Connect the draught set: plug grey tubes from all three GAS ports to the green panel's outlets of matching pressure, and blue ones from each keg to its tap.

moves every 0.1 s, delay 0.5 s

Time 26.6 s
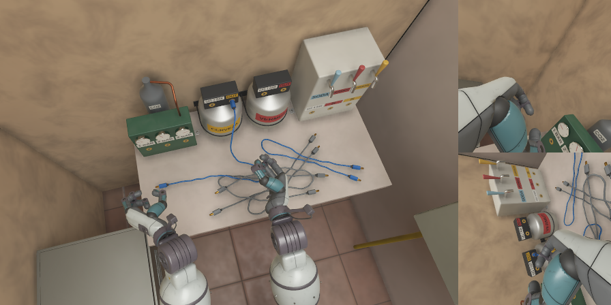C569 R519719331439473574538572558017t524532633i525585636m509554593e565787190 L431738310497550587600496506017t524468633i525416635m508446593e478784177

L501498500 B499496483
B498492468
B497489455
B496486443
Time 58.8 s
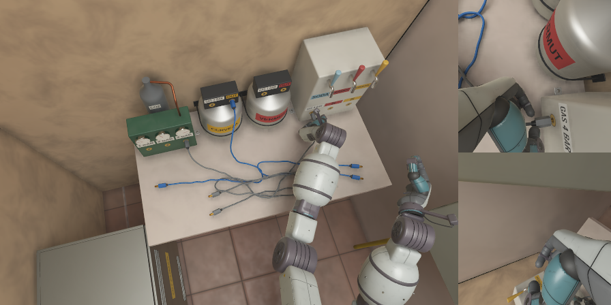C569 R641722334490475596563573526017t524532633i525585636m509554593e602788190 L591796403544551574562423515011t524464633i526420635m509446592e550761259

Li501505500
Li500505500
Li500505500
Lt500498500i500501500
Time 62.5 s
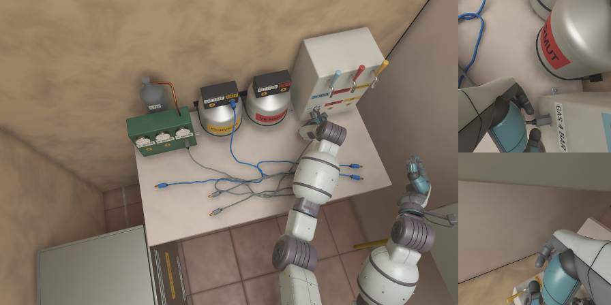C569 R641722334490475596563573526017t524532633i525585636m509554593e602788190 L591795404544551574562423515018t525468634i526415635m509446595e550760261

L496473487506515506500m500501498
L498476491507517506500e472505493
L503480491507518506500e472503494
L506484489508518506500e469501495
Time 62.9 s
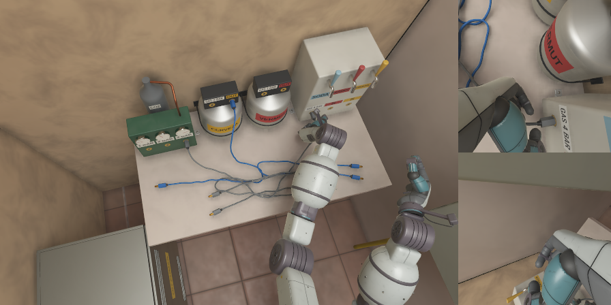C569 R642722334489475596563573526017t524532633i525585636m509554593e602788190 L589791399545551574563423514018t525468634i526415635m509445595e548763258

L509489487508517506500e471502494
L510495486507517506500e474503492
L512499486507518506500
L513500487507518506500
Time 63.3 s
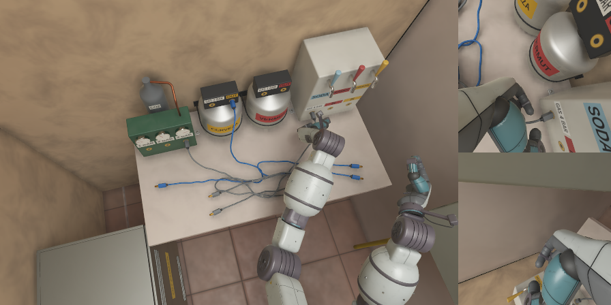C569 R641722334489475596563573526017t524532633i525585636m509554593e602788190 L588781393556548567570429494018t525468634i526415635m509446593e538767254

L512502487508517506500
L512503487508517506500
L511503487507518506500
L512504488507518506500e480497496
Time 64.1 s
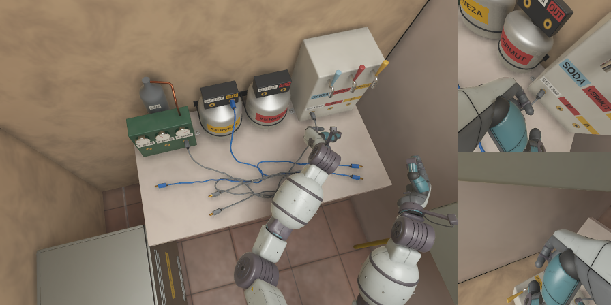C569 R641722334489475596563573526017t524532633i525585636m509554593e602788190 L598778382574549546567449446018t525468634i526415635m509446593e520770248

L512506488507518506500
L512506489507517506500
L513506489507517506500
L513506488507517506500e486489505
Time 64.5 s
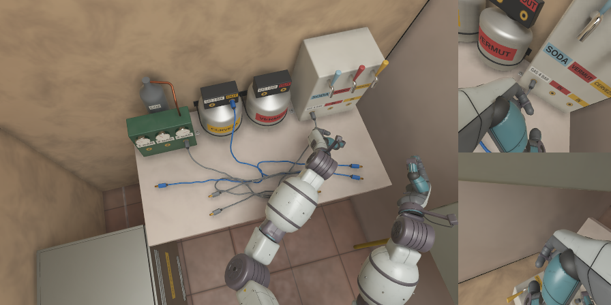C569 R641722334490475596563573526017t524532633i525585636m509554593e602788190 L603780376579552532555461427018t525468634i526415635m509446593e512769246

L512507488507517506500
L512508488507518506500
L513510488507518506500
L513511488507517506500
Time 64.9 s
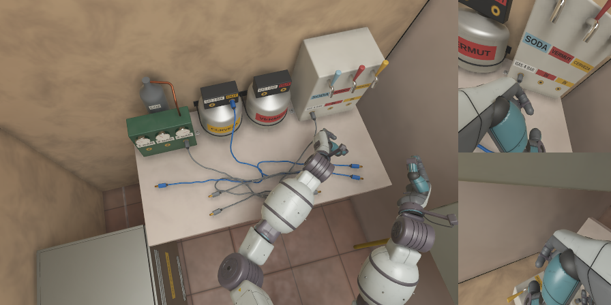C569 R641722334490475596563573526017t524532633i525585636m509554593e602788190 L609782371580557518539474412018t525468634i526415635m509446593e507766247

L514513488507517506500
L513516489507517506500
L510517492506516506500
L507518494505514505500
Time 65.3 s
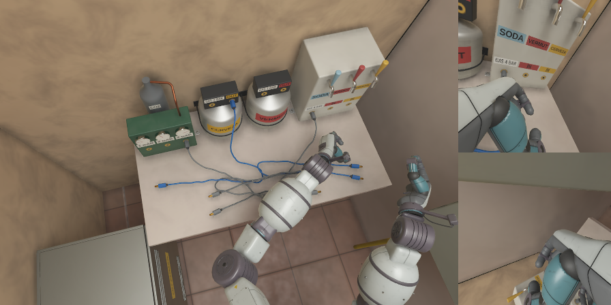C569 R641722334490475596563573526017t524532633i525585636m509554593e602788190 L614786365577564504517486402018t525468634i526415635m509446593e502762249

L503512497503509503500
L501505499
hold
hold
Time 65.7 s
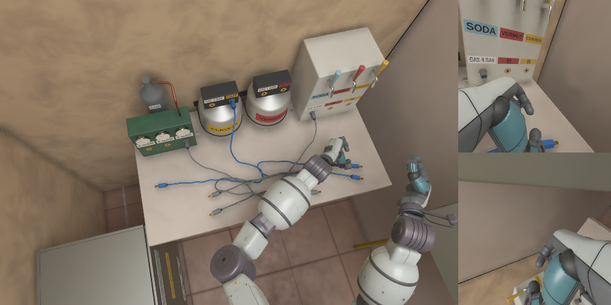C569 R641722334490475596563573526017t524532633i525585636m509554593e602788190 L619792360571570494494497400018t525468634i526415635m509446593e501758252

hold
hold
L509507500t500499499
L519514500500501500500t500497499i500503500m500500498
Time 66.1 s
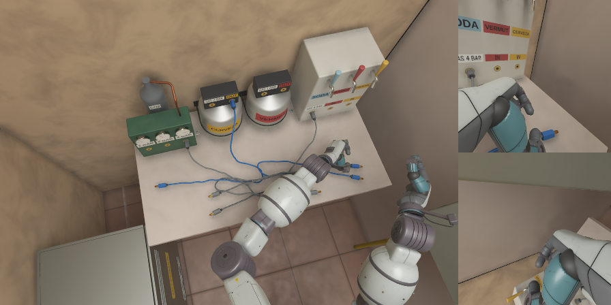C569 R641722334490475596563573526017t524532633i525585636m509554593e602788190 L620796358567573489484500401018t525468634i526415635m509446593e501756254

L525520499500502500500t500499500i500501500m500500499e520504506
L524520500500502500500t500497499i500503499m500500498
L517519501t500501500i500499500m500500501
L511517501500501500500
L505511504
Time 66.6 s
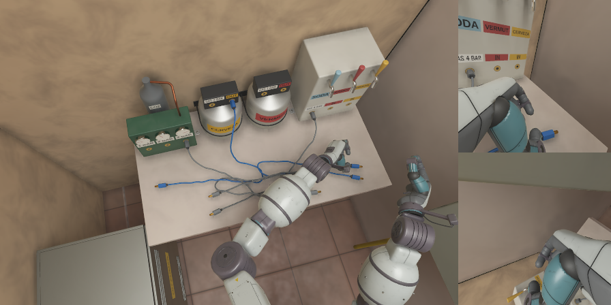C569 R641722334490475596563573526017t524532633i525585636m509554593e602788190 L621797359567573489484500401017t525468633i526415635m509446593e502756254

L503505507
L501503509
L502504509
L501507504
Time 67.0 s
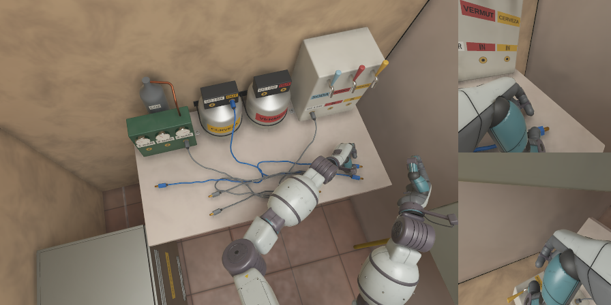C569 R642722334490475596563573526017t524532633i525585636m509554593e602788190 L631805358567573487481500402014t525466632i526418634m509446592e510758256

L500509498
L499507496
L499502498
Lt499500501
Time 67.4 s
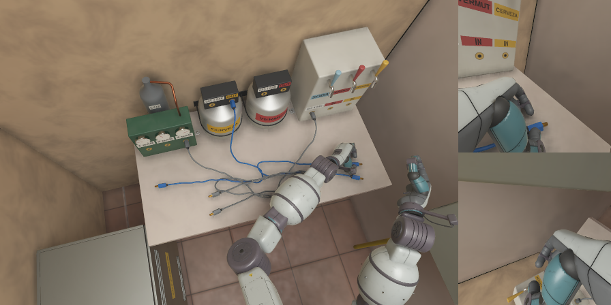C569 R641722334490475596563573526017t524532633i525585636m509554593e602788190 L632808361567573487480500402016t525467633i526416635m509446593e514758258

Li500500501
hold
L500502500
L500504500
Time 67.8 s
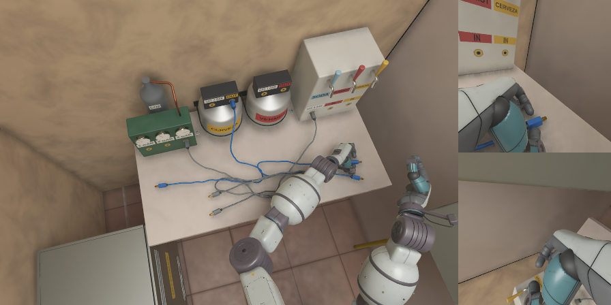C569 R641722334490475596563573526017t524532633i525585636m509554593e602788190 L633811361567573487481500402016t525467633i526416635m509446593e515759257

Lt498500500
hold
hold
Lt499497500i500504500
Lt499495500i500505500
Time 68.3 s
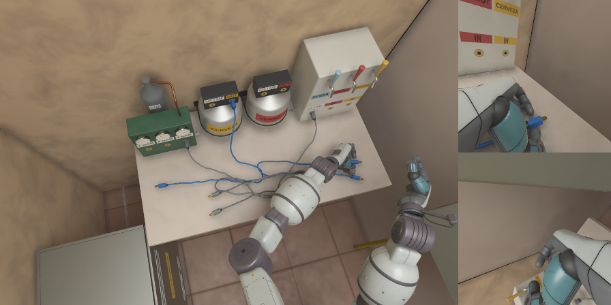C569 R641722334490475596563573526017t524532633i525585636m509554593e602788190 L632811361567573487481500402016t525467633i526417635m509446593e515759257

hold
Li501505500
Li501505500
hold
Lt499499499i500503499
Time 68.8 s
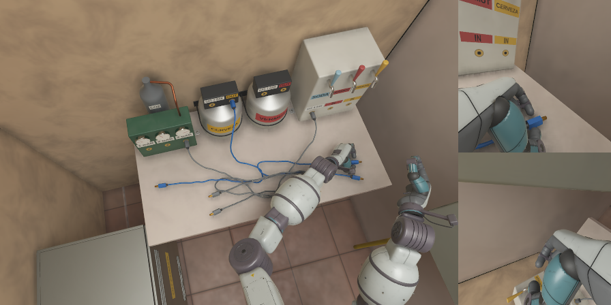C569 R641722334490475596563573526017t524532633i525585636m509554593e602788190 L632811361567573487481500402014t525466633i526418635m509446593e515759257

Lt500489496i502511495m500500497
Lt501481491i503519490m500501496
Lt501478490i504521488
L500496500500499500500t501478490i504520489m500500496
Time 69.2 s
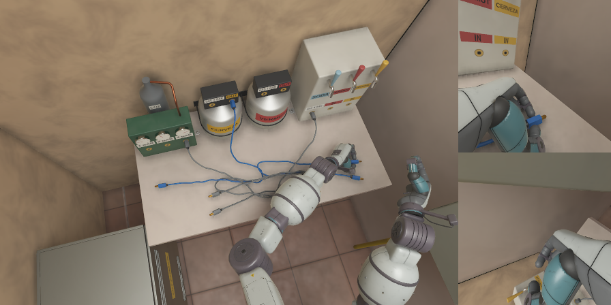C569 R641722334490475596563573526017t524532633i525585636m509554593e602788190 L632811361567573487481500402008t526463633i527424635m509446593e515759257

L500485500499497499500m500500496
L500472500498493498500t502479491i503518490m500500496
L499461500497488498500t503482493i502515493m500500496
L494462500496484497500t504486495i501511495m500500496
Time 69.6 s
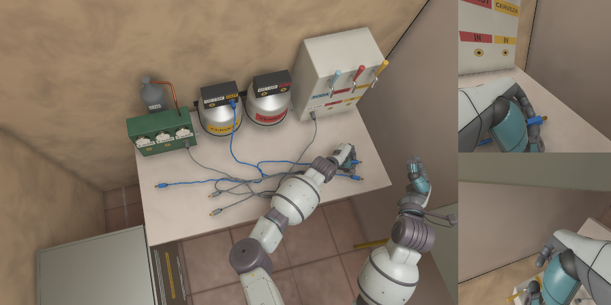C569 R641722334490475596563573526017t524532633i525585636m509554593e602788190 L632811361567573487481500402005t526461632i527427634m509446591e515759257

L484467503495482497500t505485494i500512494m500500496e492508489
L475475507494481497500t506482493i503515493m500500496e491508489
L471479509495481497500t506480491i503517491m500500496e492508489
L471484509495481497500t506478489i503519489m500500497e495509489
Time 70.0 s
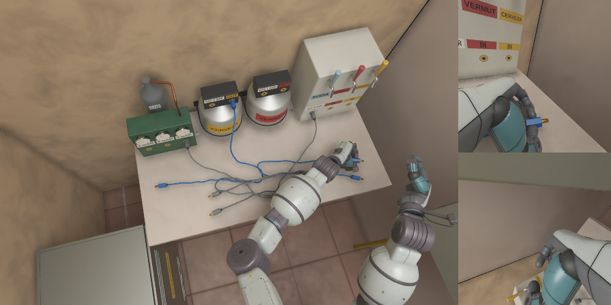C569 R641721334489475596563573526017t524532633i525585636m509554593e602788191 L632804361569572490488498401003t521461632i530429634m509445587e513759256

L472484509495481497500t507476488i504521487m500499498
L473485508495482497500
L473487508495482497500
L473489508495481497500i504520488
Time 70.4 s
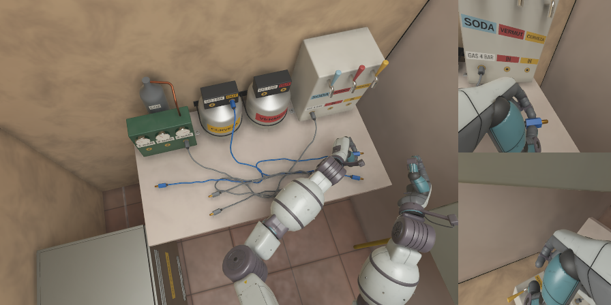C569 R641722334489475596563573526017t524532633i525585636m509554593e602788190 L625790363573569503513491401004t520460633i528429635m509445581e510762252

L474488509495481497500
L474488508494481497500e505502500
L475488508494482497500e505500502
L475488508495482498500e507499503
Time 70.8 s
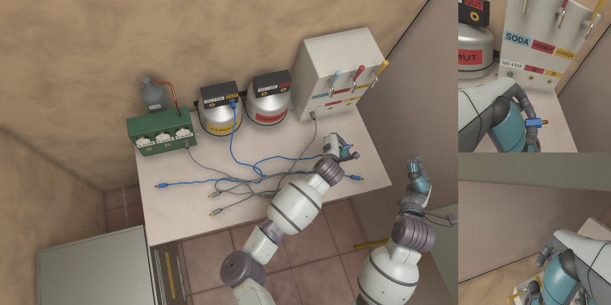C569 R641722334489475596563573526017t524532633i525585636m509554593e602788191 L613783368573566518537483409004t520460633i527429635m509444579e509766248

L476489508495481498500e510500504
L476488508494481498500e511499506
L476488508494481497500e511498507
L475487509494482497500
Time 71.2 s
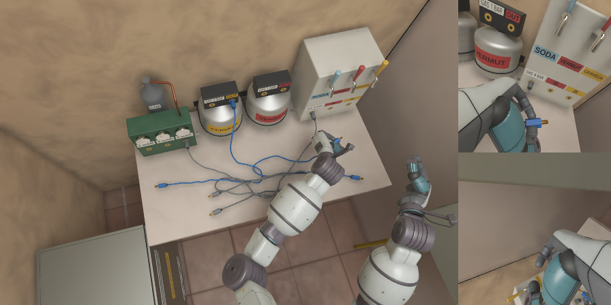C569 R641722334489475596563573526017t524532633i525585636m509554593e602788190 L602778372570564532559474423004t520460633i527429635m509444579e510768246

L475488509494482498500
L475488509494481498500
L475487509495481498500
L476486510495481497500e512489514
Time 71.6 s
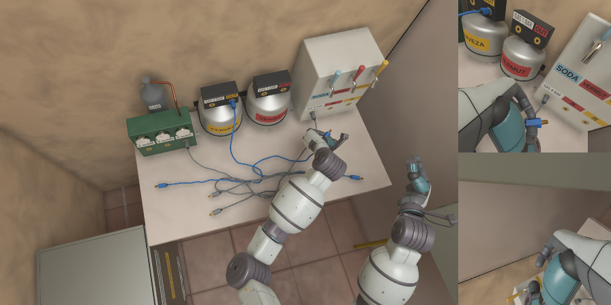C569 R641722334490475596563573526017t524532633i525585636m509554593e602788190 L591773375562564545575466443004t520460633i527429635m509444579e513768248

L474486511494481497500e511486517
L474486514494482498500
L473489516494482498500
L474489520494482497500
